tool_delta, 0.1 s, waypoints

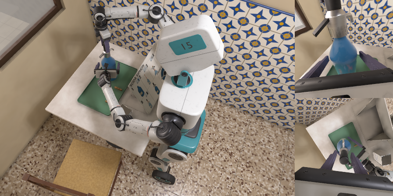R -225 1085 990, 0 100 0, 48 0 -88, 56. L -226 1260 991, -2 46 89, 100 0 2, 128. Base. Camera 1403, 3 87 50, 100 -4 0

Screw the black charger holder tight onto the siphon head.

R500500489500500498500 L499500490500500500500 B500500500
